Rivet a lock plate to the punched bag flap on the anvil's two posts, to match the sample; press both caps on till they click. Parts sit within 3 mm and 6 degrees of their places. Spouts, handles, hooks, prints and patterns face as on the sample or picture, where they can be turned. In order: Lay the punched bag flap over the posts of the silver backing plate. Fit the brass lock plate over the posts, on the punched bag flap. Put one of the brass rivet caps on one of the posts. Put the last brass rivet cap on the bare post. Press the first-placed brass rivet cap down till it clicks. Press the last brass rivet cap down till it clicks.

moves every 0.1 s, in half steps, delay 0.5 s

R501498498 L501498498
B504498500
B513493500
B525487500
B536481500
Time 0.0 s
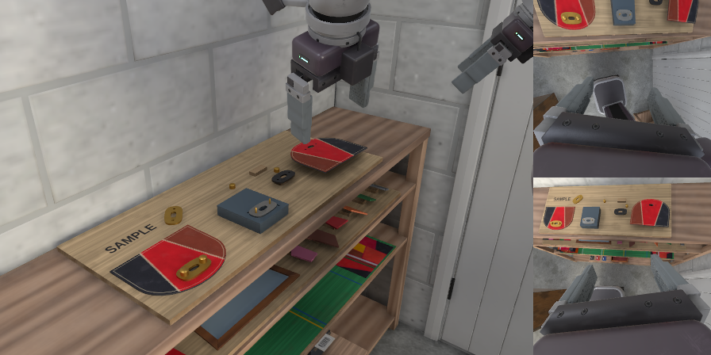C527 R589561458443577529543498590094e626449426 L523555397505592539579473555094e553449348

B545477499
B551474499
B554472499
B553472500
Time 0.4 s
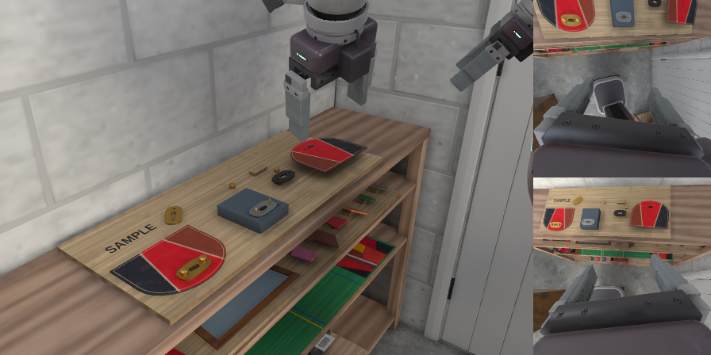C527 R588560460443577530543497590094e625449428 L521554399504592539579473554094e552449350

B549474500
B542478500
B532483499
B521490499
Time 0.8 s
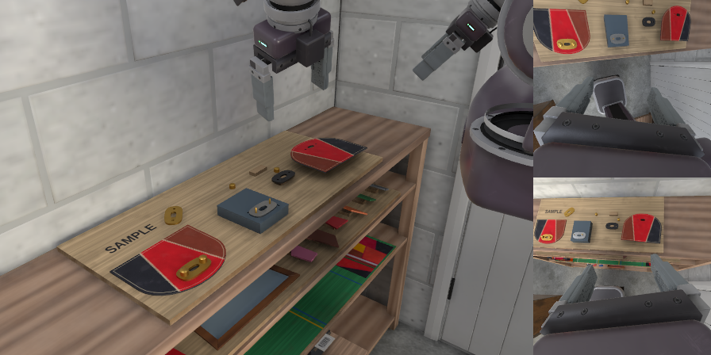C527 R577561482444577529543498590094e615449446 L510555421505592539579473554094e542449369

B509496500
hold
hold
hold
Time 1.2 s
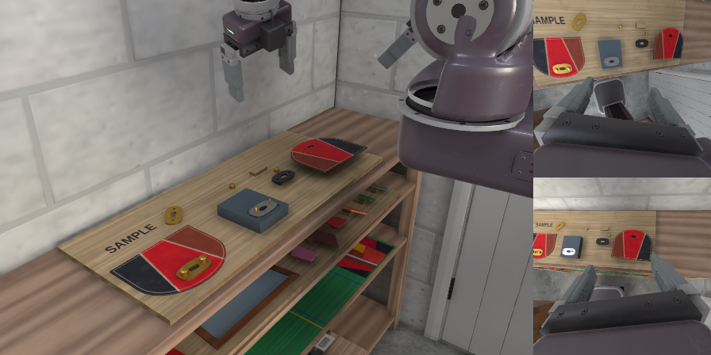C527 R566561503444577529543498590094e604449467 L499555442505592538579473554094e531449390

hold
hold
hold
hold
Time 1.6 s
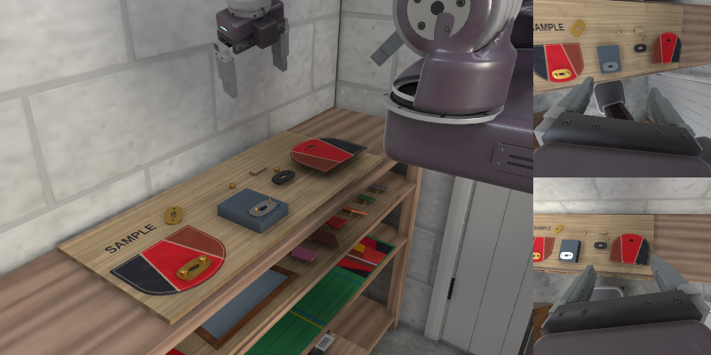C527 R565561505443577529544498590094e601448472 L498555444505592539579473554094e528448395

hold
R498504495500498496466 L494510500499502502460
R491512497497494490500 L483526505499506502460
R482524496493490485500 L466548511500510504469
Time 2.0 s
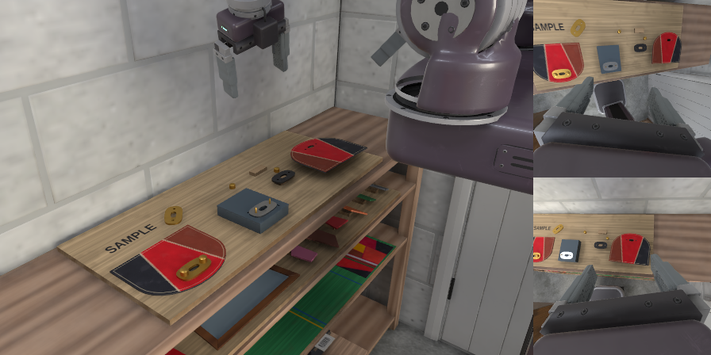C527 R564561506444577529544498590094e601449473 L497555445505592538580473554094e528449395

R476534495491488478500 L452566514499512508500
R473540492491486471500 L442578517498516510500
R471542491491486467500 L440584518500518511500
R471544491494488466500 L438586518500516511500
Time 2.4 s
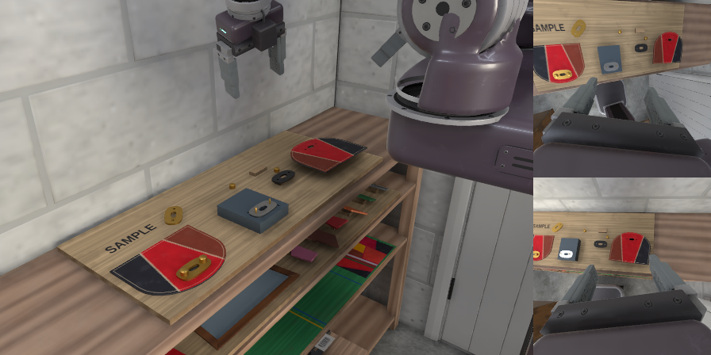C527 R564562505445579528542497591074e600449473 L496557445505592538580474553068e527449396

R473544492498490465500 L439586516500516513500
R473544492501492464500 L441586516500518513500
R473542492502494465500 L440584518500518513500
R472542494507496464500 L440584518500516511500
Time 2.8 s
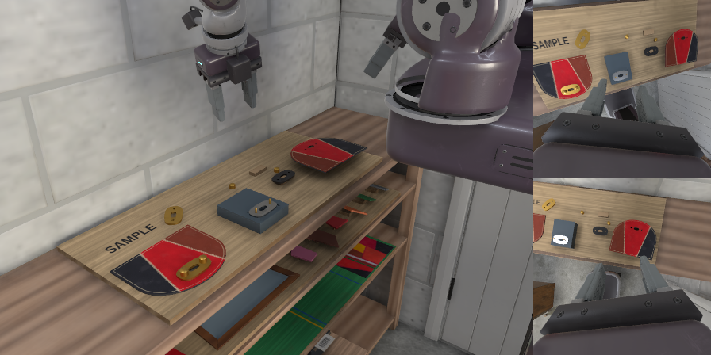C527 R559570504458589518533496594060e594451476 L486571448504593537587478545052e516459403

R474540497512496466500e438552488 L440584518502516511500
R473540498516498468500 L440584518501516513500
R470540502518502468500 L444584520500516513500
R470540500521504472500 L455576518500516513500
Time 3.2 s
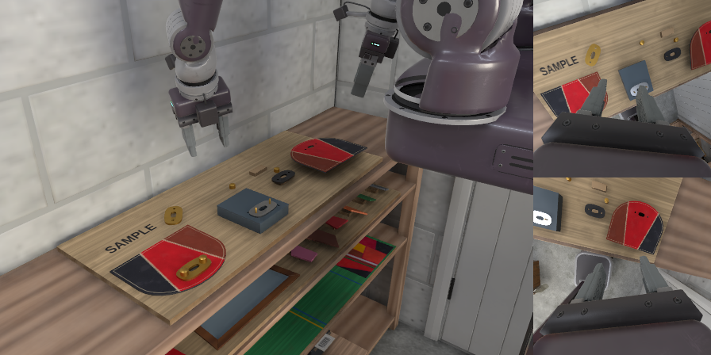C527 R553580503483597515524490597060e581457478 L472591452502594535593485533052e503477411

R470540500524506475500 L468566512500514511500
R470538500525508477500 L483544506501510509500
R471536498527508478500 L494526504502508507500
R470536500530510483500
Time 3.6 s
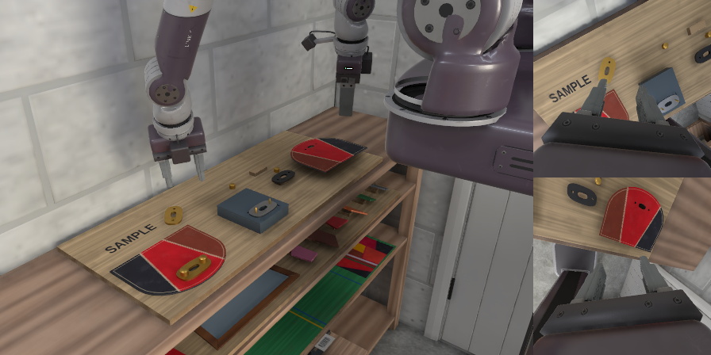C527 R546589502508597524518475595060e568468475 L459609456500594535598493521052e493497415

R471536502533512487500 L502502501
R471534502534514489500
R470534500533514493500
R470534500531514497500
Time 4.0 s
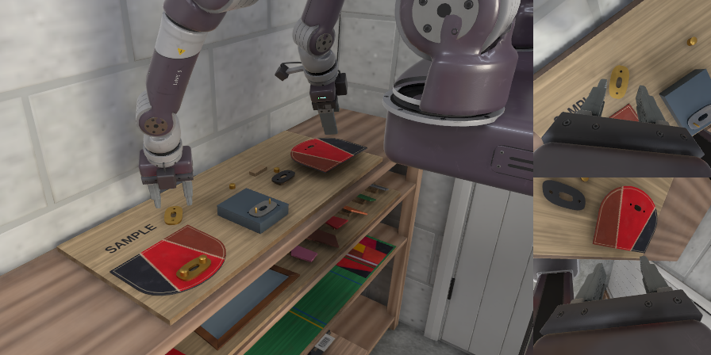C527 R539598502529587540516455588060e553482471 L453622459497594535599499511052e489512417

R472534500532516499500
R474534501532518499500
R478534502530520500500
R489530507528520500500
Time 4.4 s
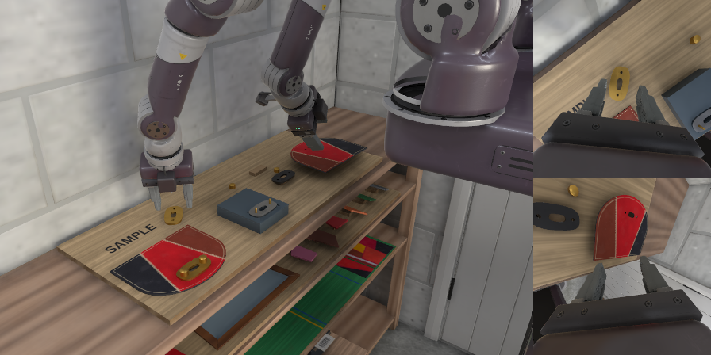C527 R533606502542571556517433572060e541501465 L453623459497594535599500510052e489514417

R501524509525520501500
R507516509518514502500
R509510505510508502500
R508504503506504500500
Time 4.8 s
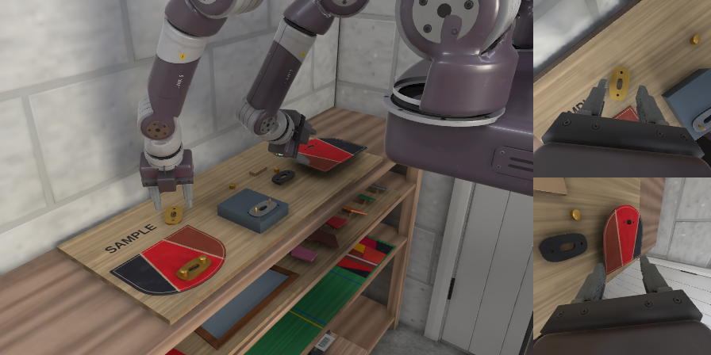C527 R526614502552555565524417551060e535521460 L453623459497594535599500510052e489514417

hold
hold
hold
R502498501
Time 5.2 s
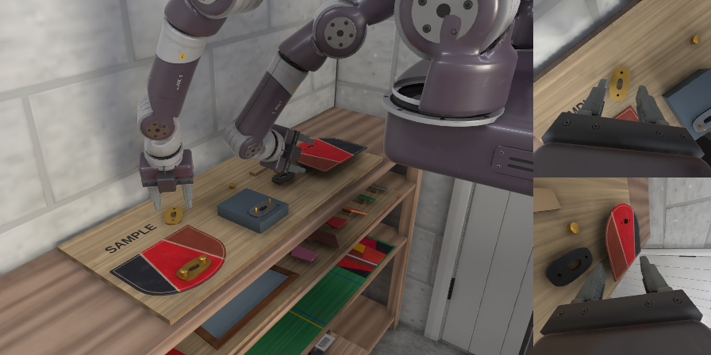C527 R526618504560545566530411534060e534538460 L452623459497594535599500510052e489514417

hold
R504496501 L504496500
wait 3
R507502505 L500506504
R512508509498500499500 L497516509
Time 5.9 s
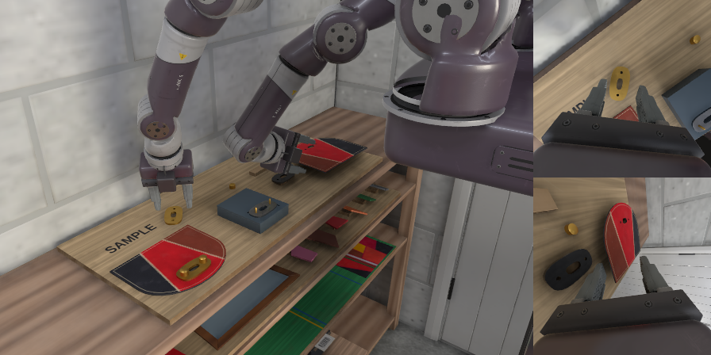C527 R526619504561543567530410532060e534540460 L453623459497594535599500510052e489514417

R520514516 L494524515499498502500
R525516520498500499500 L496528518
R526514522 L500522513
R523510524 L502510505
R519504518e508506514 L502502501
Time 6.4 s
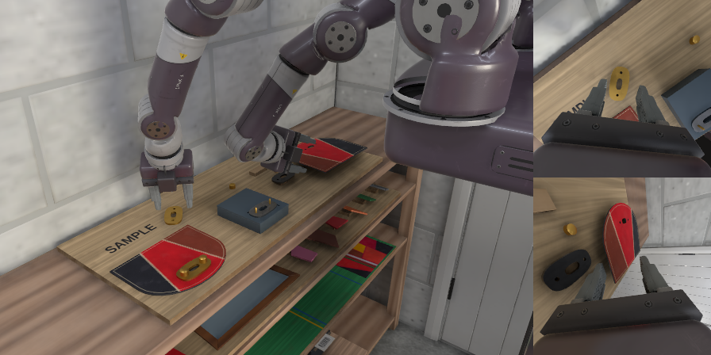C527 R527619504561543567530410532060e534539461 L453624460497594535599500510052e489515417

R513502511e507506509
R507500505e502504505
Re499504502
hold
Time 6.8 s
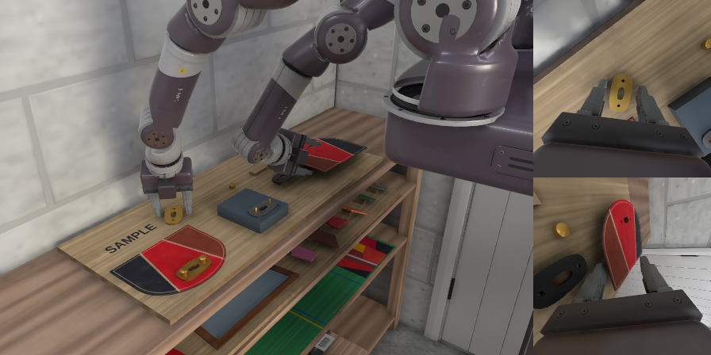C527 R531622509561544566529410533060e535541464 L451629463496594534599500511052e489521419

hold
hold
hold
R503498499
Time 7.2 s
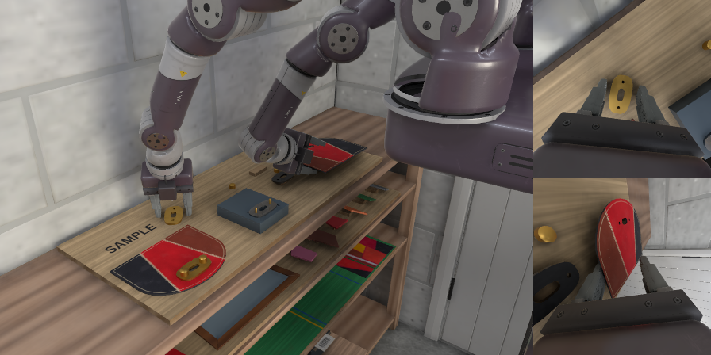C527 R534623511561544566529410533060e537541466 L451630463496594535599500511052e489522419

hold
hold
R503498499500500500460 L503498499500500500460
R503498499500500500460 L503498499500500500460
R503498499500500500460 L503498499500500500460
R504498500500500500469 L502498501500500500490
L502498501500500500490
R502500501 L503498499500500500490
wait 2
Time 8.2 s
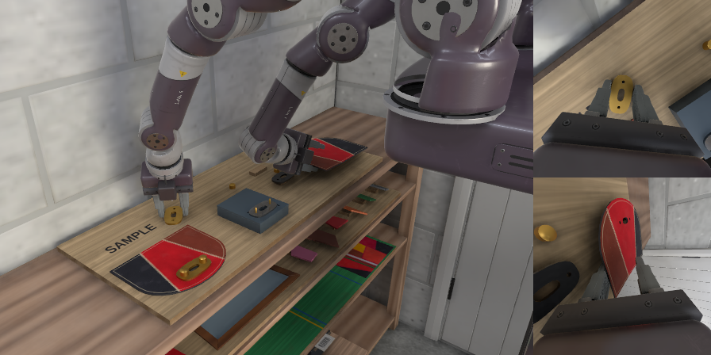C527 R534623511561544566529410533031e537541465 L451630463496594535599500511036e489522419

hold
hold
hold
R498494499496498505500 L501492498
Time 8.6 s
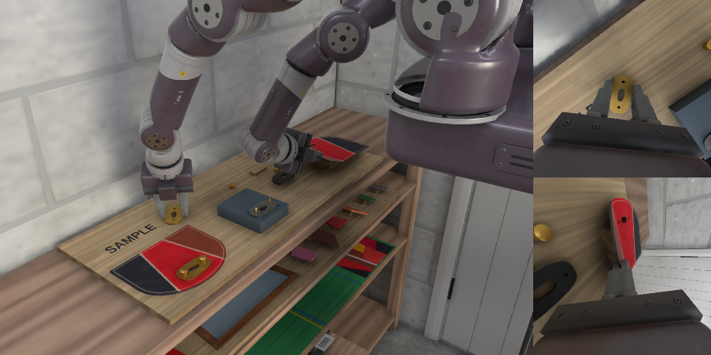C527 R534622511562542566528409532002e537541465 L451630463496594535599500511036e489522419

R498480499496494505500 L501484496500502500500
R496468499501484503500 L506474485500506500500
R496464500506474500500 L510466472500512500500
R494464500508468501500 L514464456500522500500
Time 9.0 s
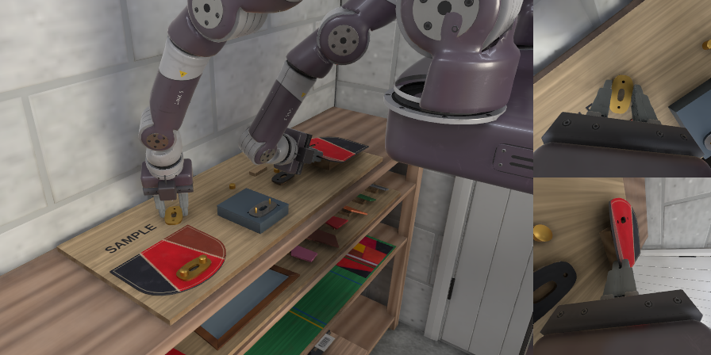C527 R534622511562541567527409531003e537542465 L451630463496594535599500511036e489522419

R490466498508466501500 L517468442500532500500
R487470500509464499500 L519470437500536500500
R487474500509464499500 L520470435498538499500
R484482496508464501500 L521468433498538499500
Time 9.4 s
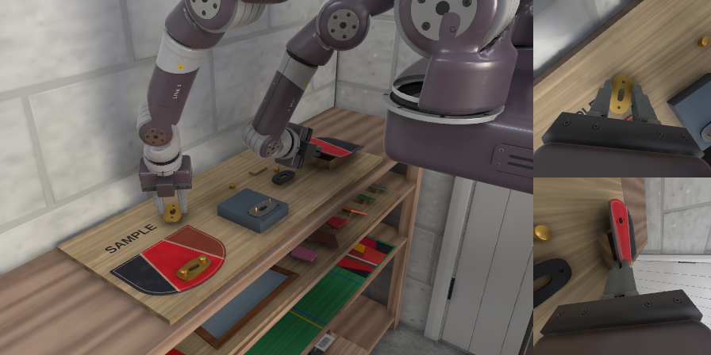C527 R533618512555543572526410534003e536535464 L451626461497594535600500508036e489519418

R483488494510464502500 L521468433499538497500
R482492491511464500500 L521468433499538497500
R482492491509462499500 L521468433498538499500
R482494491508462501500 L517468436500536500500
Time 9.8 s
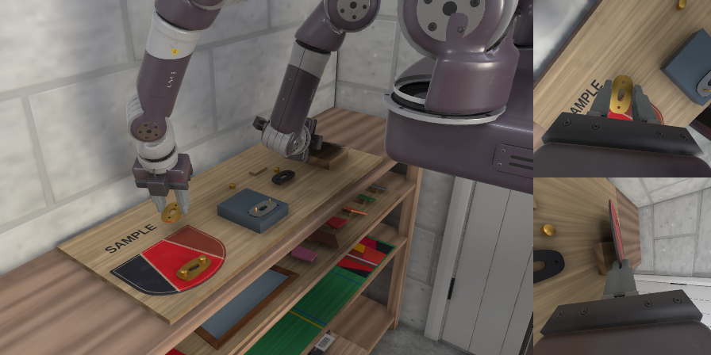C527 R530611512534538586517408534003e538526459 L455619449504594535599501485036e488510411

R482494491508464501500 L517472442500534500500
R483492489510464502500 L513480458498526499500
R483492489510464502500e522508498 L510486474499516497500
R483494489508464501500 L505492487
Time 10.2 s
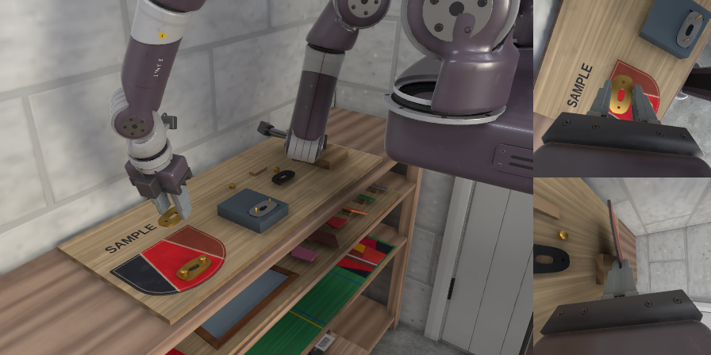C527 R526609510508532594508405531003e541524455 L459613434514594532591501458036e487503403

R483492489508462501500 L503496497500502500500
R483492489510462502500
R483492487510464502500 L502498501
R483494487511464500500
